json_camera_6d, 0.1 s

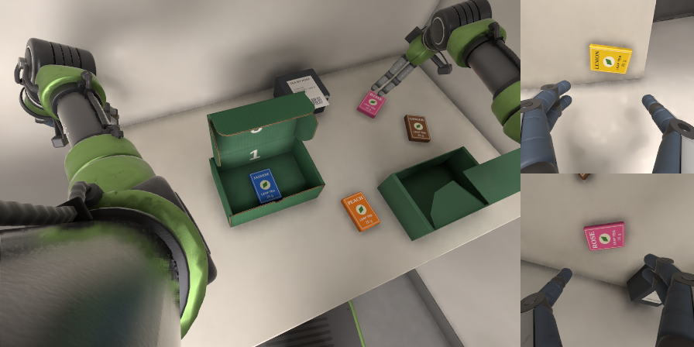R 348 -263 753, -30 29 91, -60 69 -41, 102, tips 0 -60 145, 12 59 147, -12 59 147. L -388 -113 619, -12 14 98, -99 11 -13, 101, tips 0 60 145, 12 -59 146, -12 -59 146. Base. Camera 636, 6 -47 -88
{"right": {"position": [0.348, -0.263, 0.753], "rotation": [0.745, 0.666, 0.031, -0.598, 0.688, -0.412], "gripper": 0.102, "thumb": [0.000, -0.060, 0.145], "index": [0.012, 0.059, 0.147], "middle": [-0.012, 0.059, 0.147]}, "left": {"position": [-0.388, -0.113, 0.619], "rotation": [0.126, 0.985, -0.122, -0.985, 0.109, -0.132], "gripper": 0.101, "thumb": [0.000, 0.060, 0.145], "index": [0.012, -0.059, 0.146], "middle": [-0.012, -0.059, 0.146]}, "base": [0.000, 0.000, 0.000]}

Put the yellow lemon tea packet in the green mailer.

{"right": {"position": [0.347, -0.256, 0.767], "rotation": [0.746, 0.666, 0.030, -0.598, 0.688, -0.411], "gripper": 0.102, "thumb": [0.000, -0.060, 0.145], "index": [0.012, 0.059, 0.146], "middle": [-0.012, 0.059, 0.147]}, "left": {"position": [-0.389, -0.106, 0.633], "rotation": [0.126, 0.984, -0.123, -0.985, 0.110, -0.132], "gripper": 0.102, "thumb": [0.000, 0.060, 0.145], "index": [0.012, -0.059, 0.146], "middle": [-0.012, -0.059, 0.146]}, "base": [0.000, 0.000, 0.000]}
